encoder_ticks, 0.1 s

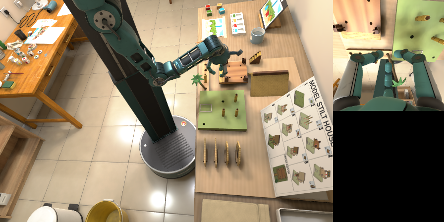R joints -75 9 104 27 -83 141, 134 390 174, -1 -1 -100, 47 -88 0, 30, tips 0 -23 152, 20 12 152, -20 12 152. Torso joints 834. Base. Camera 715 -32 975, -55 8 -83, 45 87 -20
1195,2146,3232,2350,1109,3648,30,0,-23,152,20,12,152,-20,12,152,834,0,0,2048

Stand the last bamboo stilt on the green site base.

1114,2103,3236,2362,1149,3618,30,0,-23,152,20,12,152,-20,12,153,834,0,0,2048
